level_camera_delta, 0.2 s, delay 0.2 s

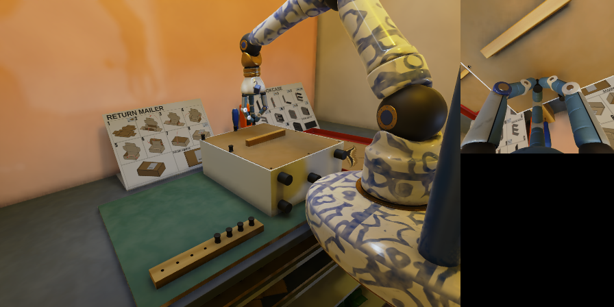R 72 220 926, 0 100 -1, -91 1 43, 6, tips 0 -10 145, 10 6 145, -10 6 145. Base. Camera 434, -3 35 93, 100 7 0

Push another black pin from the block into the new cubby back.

R537501610501500499503t500519489i476486482m523487483 B500500500
